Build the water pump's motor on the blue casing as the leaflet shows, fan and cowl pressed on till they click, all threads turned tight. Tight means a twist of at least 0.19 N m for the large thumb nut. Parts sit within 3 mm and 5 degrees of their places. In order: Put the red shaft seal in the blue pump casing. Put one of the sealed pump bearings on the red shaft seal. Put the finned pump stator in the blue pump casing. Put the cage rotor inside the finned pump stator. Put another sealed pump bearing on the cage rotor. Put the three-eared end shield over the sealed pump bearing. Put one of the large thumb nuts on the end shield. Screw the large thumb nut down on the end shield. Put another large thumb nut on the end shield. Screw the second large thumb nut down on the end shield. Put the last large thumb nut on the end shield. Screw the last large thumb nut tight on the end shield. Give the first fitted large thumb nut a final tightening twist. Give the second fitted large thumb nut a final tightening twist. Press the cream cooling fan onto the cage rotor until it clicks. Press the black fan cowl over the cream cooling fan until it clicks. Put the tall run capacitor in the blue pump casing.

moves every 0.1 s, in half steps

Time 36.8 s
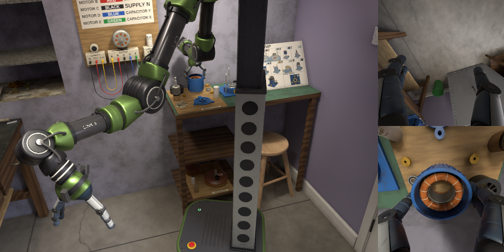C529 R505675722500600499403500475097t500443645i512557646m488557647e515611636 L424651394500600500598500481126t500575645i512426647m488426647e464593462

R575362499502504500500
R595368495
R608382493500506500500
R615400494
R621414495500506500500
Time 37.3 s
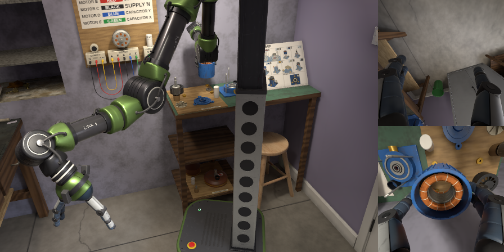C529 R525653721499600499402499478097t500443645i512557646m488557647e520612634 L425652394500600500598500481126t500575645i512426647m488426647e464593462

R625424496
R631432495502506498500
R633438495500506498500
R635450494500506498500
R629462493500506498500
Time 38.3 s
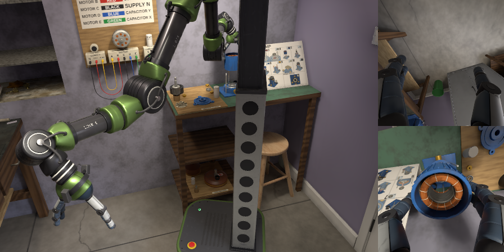C529 R564644720500600499401500483097t500443645i512557646m488557647e528611637 L425652394500600500598500481126t500575645i512426647m488426647e464593462

R502488498
hold
hold
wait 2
R501486494
hold
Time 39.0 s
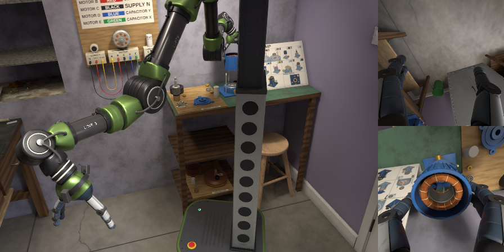C529 R564644720500600499401500483097t500443645i512557647m488557647e528611636 L425652394500600500598500481126t500575645i512426647m488426647e464593462

hold
R501486496
hold
hold
R503500495503502504500
R505518493505502505500
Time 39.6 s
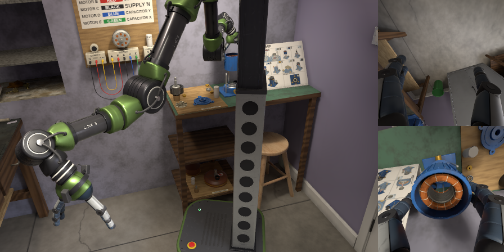C529 R564645720499600500401499484097t500443645i512557647m488557646e528611636 L425652394500600500598500481126t500575645i512426647m488426647e464593462

R505540491
R503556493503500504500
R501566496
R502572498
R502572498
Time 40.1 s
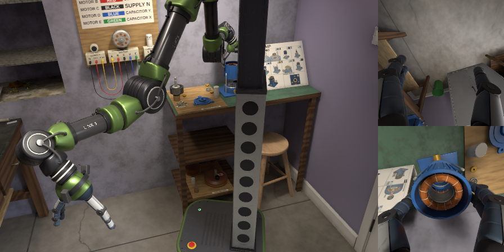C529 R564660719497600501401498484097t500443645i512557647m488557647e527612633 L425652394500600500598500481126t500575645i512426647m488426647e464593462

R501566496
R501550496
R501532496
R502518498
R502512498
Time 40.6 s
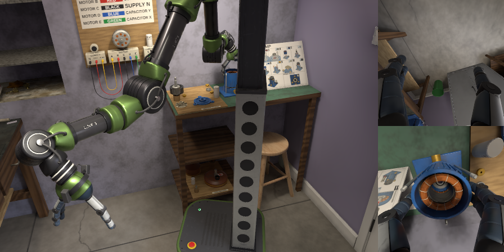C529 R564671719497600501401498484097t500443645i512557647m488557646e527612632 L425652394500600500598500481126t500575645i512426647m488426647e464593462

R502510498
R502508498
hold
hold
hold
R502502498t500529499i500477500m500478501
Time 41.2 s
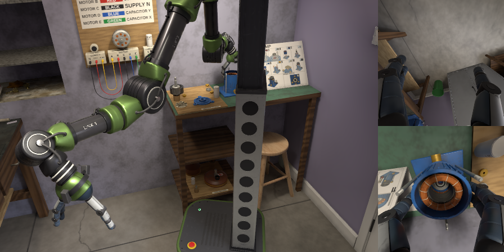C529 R564674719498600502401498484097t500443645i512557647m488557646e527612632 L425652394500600500598500481126t500575645i512426647m488426647e464593462

Rt500510501i500492501m500493501
Rt500499500i500501500m500501500
Rt500498500i500502500m500502500
R502502498t500497500i500503500m500503500
Rt500496500i500504500m500504500
Rt500492500i500506500m500506500
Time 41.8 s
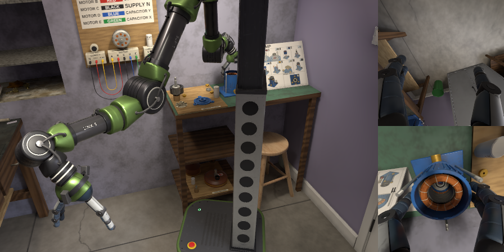C529 R564674719497600502401498484106t500438645i512561647m488562647e527612632 L425652394500600500598500481126t500575645i512426647m488426647e464593462

Rt500495500i500503500m500503500
hold
hold
R502496500t500501501
R502478500
R502458500
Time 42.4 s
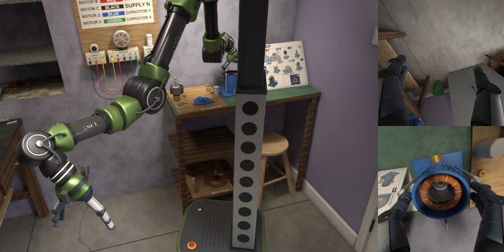C529 R564672719497600501401498484112t500435646i512564647m488564647e527612632 L425652394500600500598500481126t500575645i512426647m488426647e464593462

R502446502
R502446502
R502462502
hold
hold
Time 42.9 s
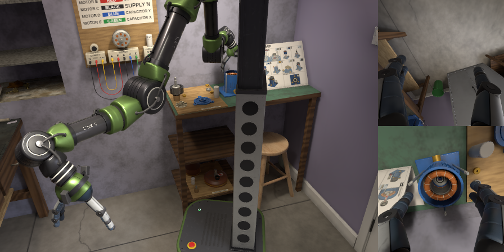C529 R564664719497600502401498484112t500435646i512564647m488564647e527612632 L425652394500600500598500481126t500575645i512426647m488426647e464593462

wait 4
R502500502
R503502504
hold
hold
hold
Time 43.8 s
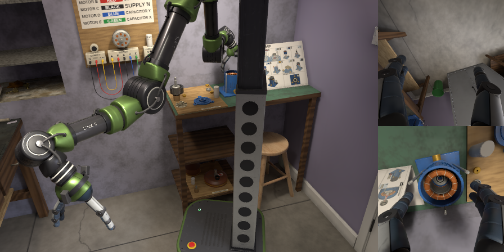C529 R564664719497600501401498484112t500435646i512564647m488564647e527612632 L425652394500600500598500481126t500575645i512426647m488426647e464593462

hold
R491484495500496500500t500508500i500491500m500491500
R476470492498494500500t500511500i500488500m500488500
R455466486498490502500t500511500i500488500m500488500
R438474483498486502500t500511500i500488500m500488500
R425484477498482502500t500511500i500488500m500488500
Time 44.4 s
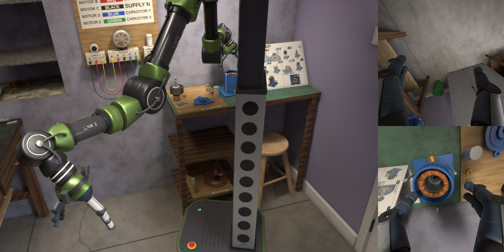C529 R558660718497600501402497479087t500447646i512551647m488551647e526612630 L425652394500600500598500481126t500575645i512426647m488426647e464593462

R420490476498482502500t500511500i500488500m500488500
R419492476498482502500t500511500i500488500m500488500
R420494476497482505500t500511500i500488500m500488500
R420494476497482505500t500512500i500488500m500488500
R420494476497480505500t500512500i500488500m500488500
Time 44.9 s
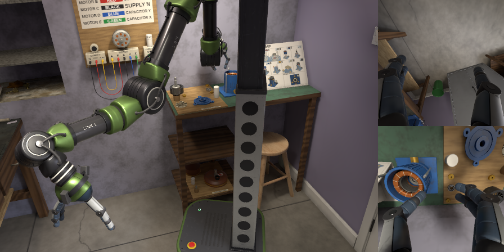C529 R541658712496600499406496467053t500463646i512533647m488534647e523613622 L425652394500600500598500481126t500575645i512426647m488426647e464593462

R419496476499480504500t500512500i500488500m500488500
R419496476499482504500t500509500i500493500m500493500
R419496476499482504500t500509498i500494499m500494499
R420496476496482503500t500504500i500497500m500497500
R420498476496480503500t500509497i500494498m500494498
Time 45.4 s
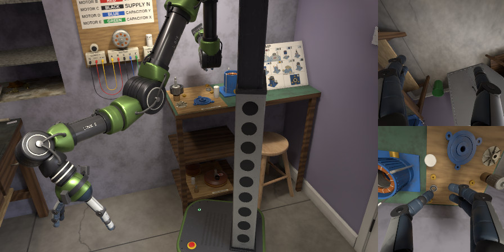C529 R523657707494600497411494454028t500477645i512522646m488522646e523613617 L425652394500600500598500481126t500575645i512426647m488426647e464593462

R419498476496482503500t500518494i500486496m500486496
R419498476497482505500t500503500i500498500m500498500
R419498476497482505500t500508498i500493499m500493499
R420498476497480505500t500490504i500506503m500506503
R419498476499480504500i500505502
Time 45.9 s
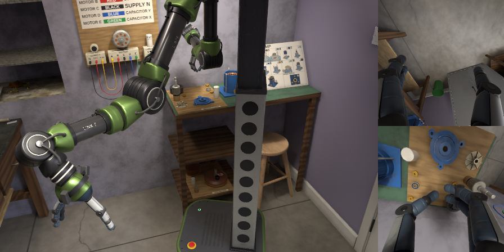C529 R506656702493600494418491443010t500487643i512514645m488515645e523613615 L425652394500600500598500481126t500575645i512426647m488426647e464593462

R419498476499482504500
R419498476499482504500
R420498476496482503500m500501500
R419500478496482503500
R419500478496482503500
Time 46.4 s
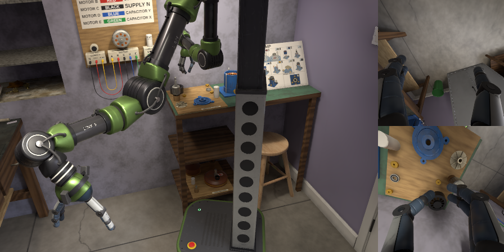C529 R489656697493599492426489433023t500479646i512520647m488520647e522613616 L425652394500600500598500481126t500575645i512426647m488426647e464593462

R421500477497482505500
R427500478499482504500
R438500481499486504500
R459500487498490502500
hold
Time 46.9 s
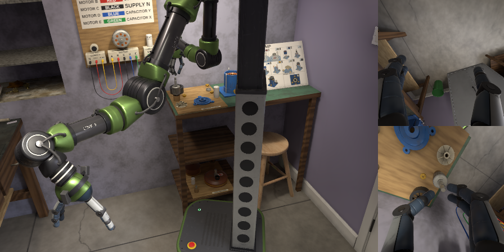C529 R475656693492599491434488425023t500479646i512520647m488520647e520613618 L425652394500600500598500481126t500575645i512426647m488426647e464593462

hold
hold
hold
R501522504
R501544504500500502500
R501562504
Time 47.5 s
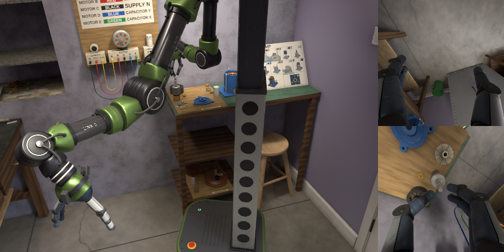C529 R474659692492599490435487425023t500479646i512520647m488520647e520613618 L425652394500600500598500481126t500575645i512426647m488426647e464593462

R502568502
R502564502
R502556502
R502536502
hold
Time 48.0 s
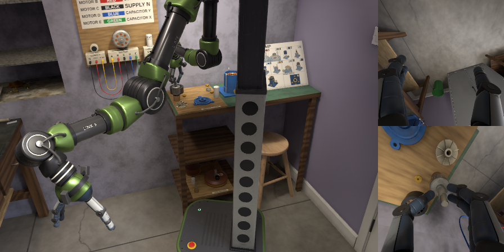C529 R473671693491599490435487425023t500479646i512520647m488520647e521613618 L425652394500600500598500481126t500575645i512426647m488426647e464593462

hold
hold
hold
Rt500505500i500495500m500495500
hold
Rt500506500i500494500m500495500
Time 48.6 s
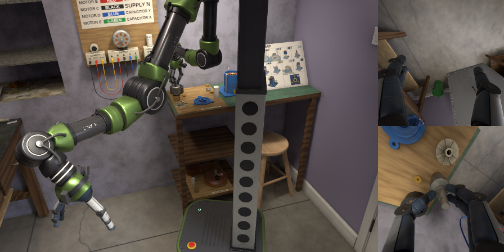C529 R473671693491599490435487425016t500483646i512516647m488516647e521613618 L425652394500600500598500481126t500575645i512426647m488426647e464593462

Rt500506500i500494500m500495500
Rt500505500i500494500m500495500
Rt500506500i500494500m500495500
Rt500501500i500494500m500494500
Ri500499499m500494499
Rt500508497i500494497m500495498
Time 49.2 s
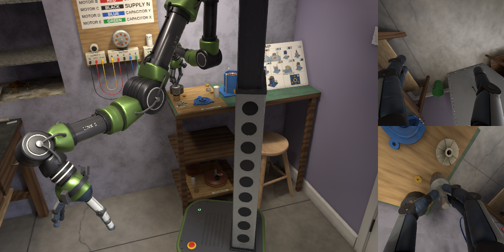C529 R474671693491599490435487425006t500487646i512510648m488510647e521613618 L425652394500600500598500481126t500575645i512426647m488426647e464593462

R502502502t500520490i500486493m500488494
Rt500529483i500478489m500481490
Rt500523488i500482492m500484492
Rt500521489
hold
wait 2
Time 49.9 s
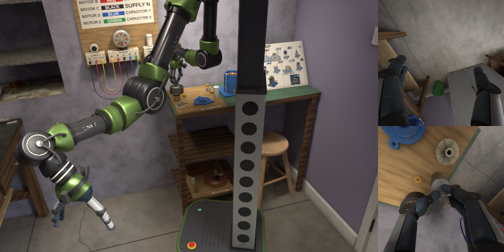C529 R474672693491599490435487425001t500491644i512509646m488508646e521613618 L425652394500600500598500481126t500575645i512426647m488426647e464593462

hold
R502494500
R502486500
R502464502t500522488i500482491m500484492
R503438504t500525486i500480490m500482491
R509416505t500527483i500478488m500479489
R524404508500502500500t500528482i500477487m500478488
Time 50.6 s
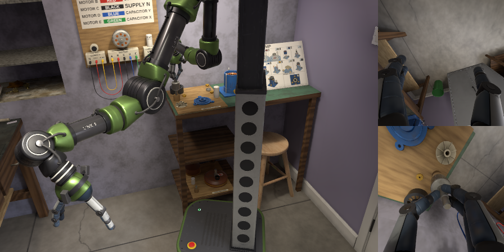C529 R474663693491599490435487425000t500491644i512508646m488508646e521613618 L425652394500600500598500481126t500575645i512426647m488426647e464593462

R558412516500504500500
R592426528500506500500
R618442536500506500500
R631448540500506500500
R635454541500506500500
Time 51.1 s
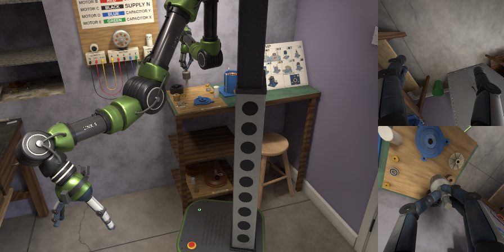C529 R493650699490599491433486427000t500492644i512508646m488508646e522613616 L425652394500600500598500481126t500575645i512426647m488426647e464593462

R637456541500508498500
R635458541500508498500
R635460541500508498500
R637462541500508500500
R640462542502508500500
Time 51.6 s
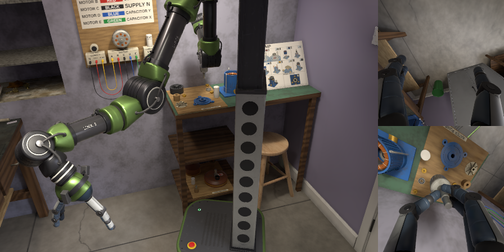C529 R521642707489599490429486431000t500492644i512508646m488508646e522613619 L425652394500600500598500481126t500575645i512426647m488426647e464593462

R640462542502506498500
R640464542502506498500
R640466542500508498500
R640468542500508500500
R638472543500508498500
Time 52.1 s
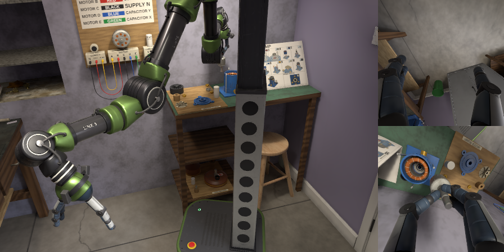C529 R549636716489599491425486435000t500492644i512508646m488508646e525612630 L425652394500600500598500481126t500575645i512426647m488426647e464593462

R629480538500506498500
R596500528
R560520518502504500500
R530522507502502500500
hold
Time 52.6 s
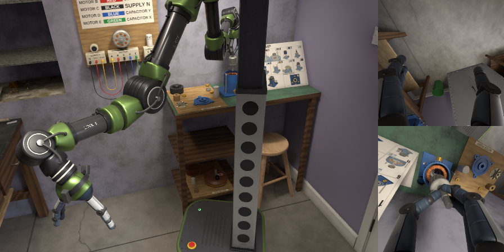C529 R564638720489599491423486437000t500492644i512508646m488508646e531610638 L425652394500600500598500481126t500575645i512426647m488426647e464593462

hold
hold
hold
hold
R504512501497500505500
R505532503493500507500
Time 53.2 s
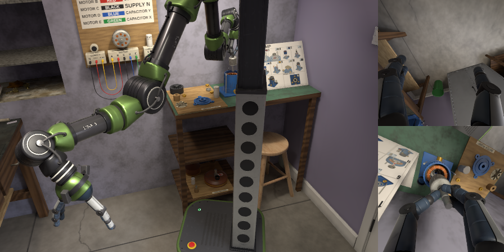C529 R564639720489599491423486437000t500492644i512508646m488508646e531611637 L425652394500600500598500481126t500575645i512426647m488426647e464593462

R505548503491500508500
R504556501493500507500
R502556500
R502550500
R502534498
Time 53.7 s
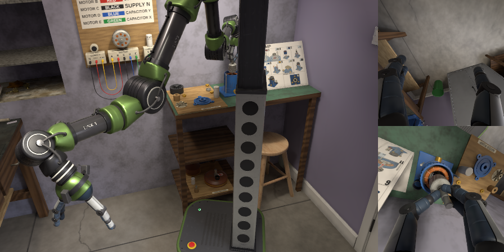C529 R565651721485598487424480438000t500492644i512508646m488508646e531610638 L425652394500600500598500481126t500575645i512426647m488426647e464593462

hold
hold
hold
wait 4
R502492500
hold
